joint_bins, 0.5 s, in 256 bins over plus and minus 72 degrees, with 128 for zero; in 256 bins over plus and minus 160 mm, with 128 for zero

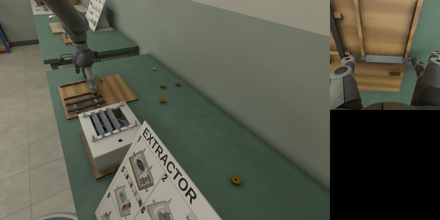R joints -36 54 13 81 -29 54 -46, 514 457 29, 0 1 -100, 6 100 1, 151, tips 0 -88 176, 30 122 159, 0 86 178, -30 125 157. Torso joints 823. Base. Camera 344 -406 511, 48 62 -63, 81 -58 5

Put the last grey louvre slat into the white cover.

128 128 128 128 128 128 128 237 128 132 128 128 128 129 128 124 128 128 128 128 128 128 128 128
